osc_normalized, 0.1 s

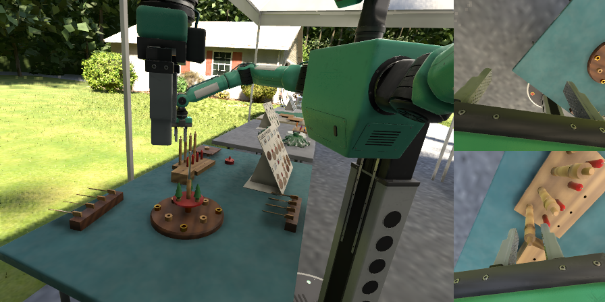R 589 -582 169, 0 0 -100, -98 -21 0, 35. L 589 368 451, 0 0 -100, 0 -100 0, 110. Base. Camera 564 685 515, -17 -94 -30, -98 15 8

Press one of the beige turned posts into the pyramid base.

[-0.002, 0.002, -0.026, 0.000, 0.000, 0.000, 0.37, 0.000, 0.000, 0.000, 0.000, 0.000, 0.000, -1.00, 0.000, 0.000, 0.000]
